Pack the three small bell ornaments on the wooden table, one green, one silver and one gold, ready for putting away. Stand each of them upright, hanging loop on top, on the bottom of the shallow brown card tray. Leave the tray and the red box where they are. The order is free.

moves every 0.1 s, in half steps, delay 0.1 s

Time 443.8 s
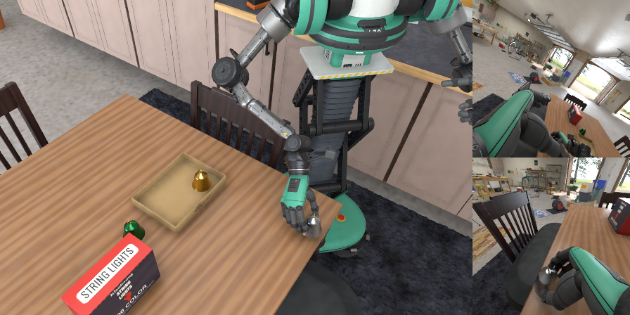C547 R555714395545584469443500418041t515519624i521575625m504575625r488570622l473572610e496667500 L630628422406533504509513599096t515512623i521394624m504394625r487393622l472396602e697671508

R466472505
R480488503
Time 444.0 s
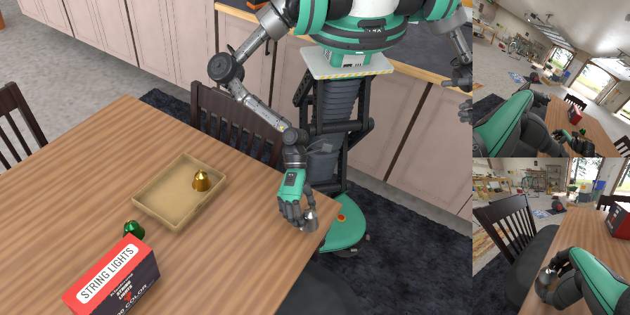C547 R551710396545584469443500418041t515519624i521575625m504575625r488570622l473572610e492663501 L630628422406533504509513599096t515512623i521394624m504394625r487393622l472396602e697671508

hold
hold
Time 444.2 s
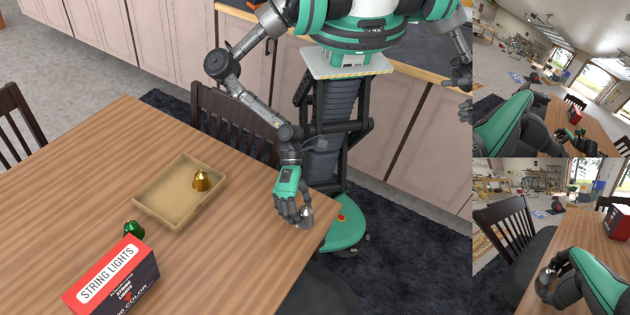C547 R549709396545584469443500418041t515519624i521575625m504575625r488570622l473572610e492663501 L630628422406533504509513599096t515512623i521394624m504394625r487393622l472396602e697671508

hold
R484502504500502500500
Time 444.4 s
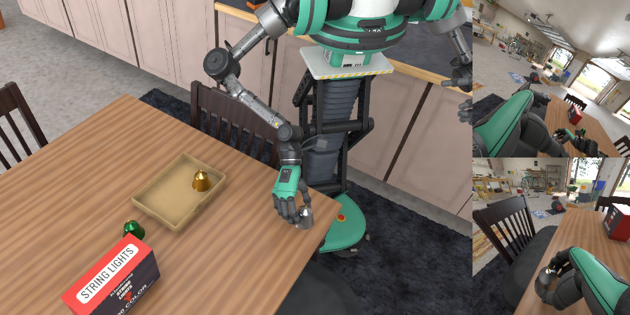C547 R549709396545584469443500418041t515519624i521575625m504575625r488570622l473572610e492663501 L630628422406533504509513599096t515512623i521394624m504394625r487393622l472396602e697671508

R465500507500506500500
R443498511500512500500
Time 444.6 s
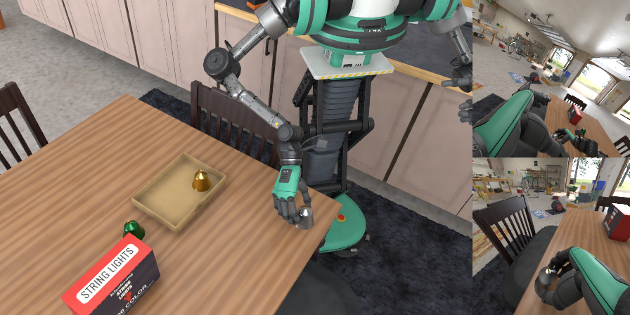C547 R548709397544584469442500418041t515519624i521575625m504575625r488570622l473572610e490661502 L630628422406533504509513599096t515512623i521394624m504394625r487393622l472396602e697671508

R431496515500518500500e467460521
R415494519500524500500
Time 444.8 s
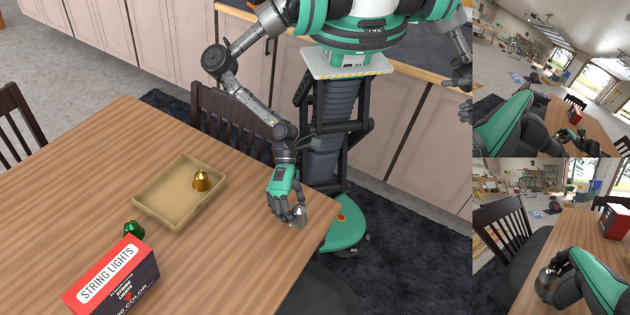C547 R541708398543584466438500421041t515519624i521575625m504575625r488570622l473572610e487658505 L630628422406533504509513599096t515512623i521394624m504394625r487393622l472396602e697671508

R405492520500530500500
R399494520500536500500
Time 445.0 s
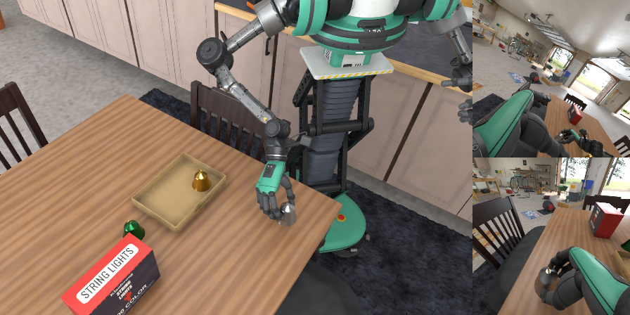C547 R533708399540584463432500427041t515519624i521575625m504575625r488570622l473572610e484653508 L630628422406533504509513599096t515512623i521394624m504394625r487393622l472396602e697671508

R401494521501538501500
R404494521501538501500e481466521
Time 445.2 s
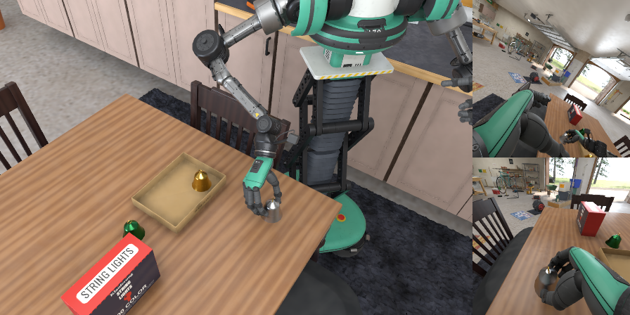C547 R522707401535584458423500436041t515519624i521575625m504575625r488570622l473572610e482650511 L630628422406533504509513599096t515512623i521394624m504394625r487393622l472396602e697671508

R406496519501538501500e484472521
R408498517500538500500e491486523
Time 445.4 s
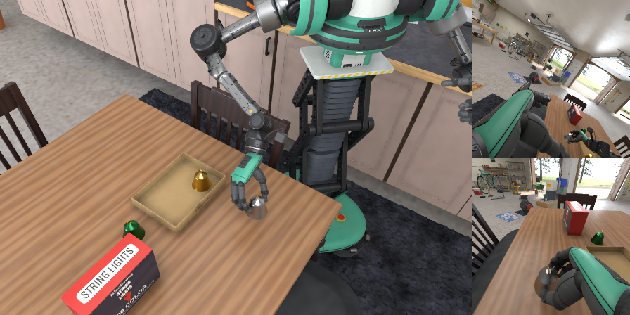C547 R512706403529584454415500447041t515519624i521575625m504575625r488570622l473572610e480647513 L630628422406533504509513599096t515512623i521394624m504394625r487393622l472396602e697671508

R408498517500540500500e497496523
R408500520501540501500e500502523
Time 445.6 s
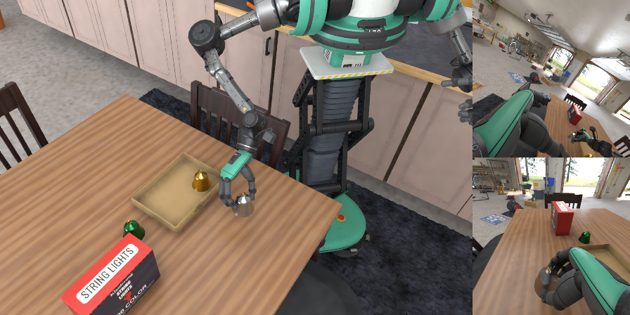C547 R503705405523584450409501458041t515519624i521575625m504575625r488570622l473572610e480647515 L630628422406533504509513599096t515512623i521394624m504394625r487393622l472396602e697671508

R406502519500538503500e501506518
R404506519500538503500t501511498i499494499e503508517
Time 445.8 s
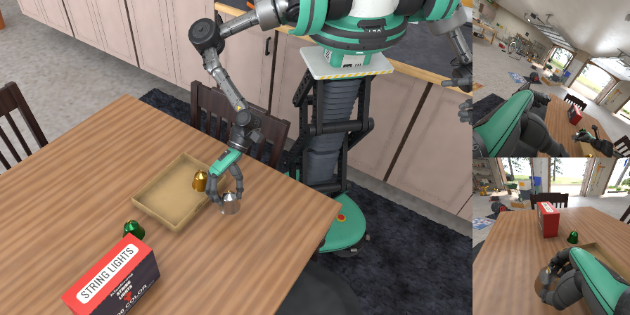C547 R493705407516584448404501471041t515519624i521575625m504575625r488570622l473572610e480647517 L630628422406533504509513599096t515512623i521394624m504394625r487393622l472396602e697671508

R401510518500538500500e503508514
R398516518500536500500e504508510
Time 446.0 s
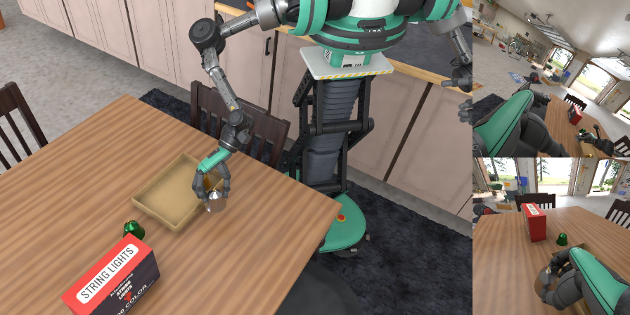C547 R483705408509584446401500484041t515519624i521575625m504575625r488570622l473572610e480648519 L630628422406533504509513599096t515512623i521394624m504394625r487393622l472396602e697671508

R399526520500534500500e504508504
R409536519501528501500e504510501
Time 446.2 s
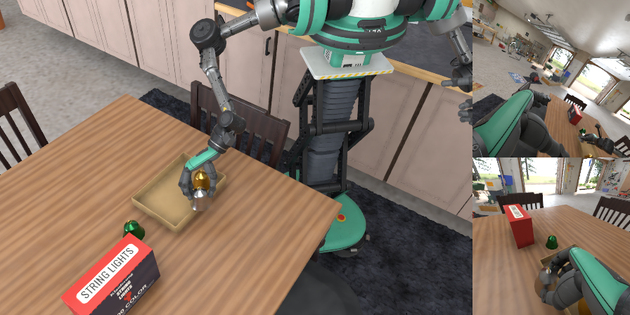C547 R473707410503584445400501496041t515519624i520575625m504575625r488570622l473572610e481649519 L630628422406533504509513599096t515512623i521394624m504394625r487393622l472396602e697671508

R421546516501520501500e506512497
R445554512e507514496
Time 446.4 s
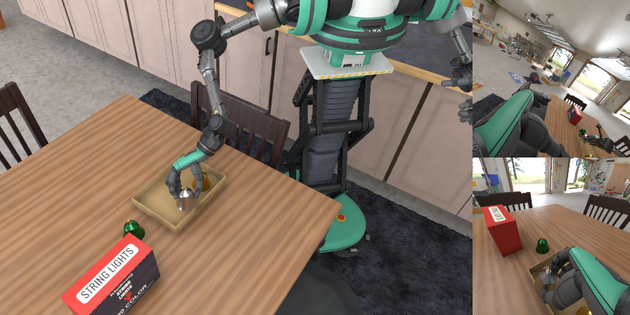C547 R463711412498584446400501505041t515519624i520575625m504575625r488570622l473572610e481651519 L630628422406533504509513599096t515512623i521394624m504394625r487393622l472396602e697671508

R467554507499504501500e507514496
R487548504
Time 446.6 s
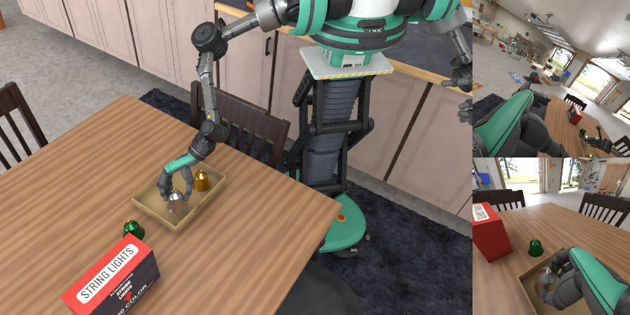C547 R458716413496584446400500507041t515519624i520575625m504575625r488570622l473572610e482652519 L630628422406533504509513599096t515512623i521394624m504394625r487393622l472396602e697671508

R496536501
R500518500
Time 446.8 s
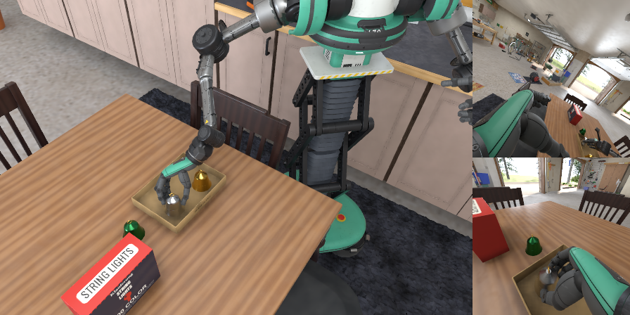C547 R457721413496584446400500508041t515519624i520575625m504575625r488570622l473572610e483654518 L630628422406533504509513599096t515512623i521394624m504394625r487393622l472396602e697671508

hold
hold
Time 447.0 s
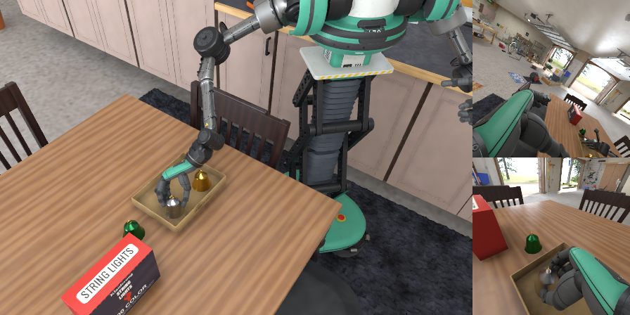C547 R457722413496584445400500508041t515519624i520575625m504575625r488570622l473572610e483655518 L630628422406533504509513599096t515512623i521394624m504394625r487393622l472396602e697671508

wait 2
R500500500t500505500i500497500m500498500
R499496499t500501500i500499500m500499500
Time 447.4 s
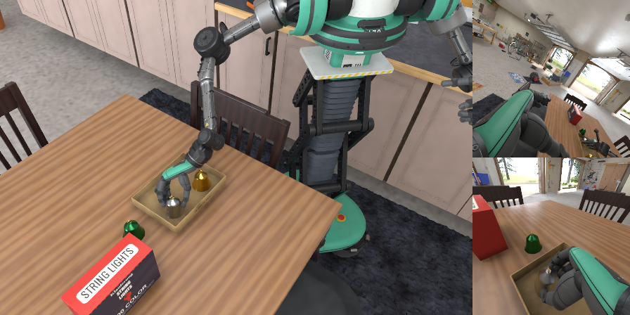C547 R457722413496584445400500508041t515519624i520575625m504575625r488570622l473572610e483655518 L630628422406533504509513599096t515512623i521394624m504394625r487393622l472396602e697671508

R499484499t500499500i500501500m500501500r500501500l500501500
R496470499t500499500i500502500m500502500r500502500l500502500
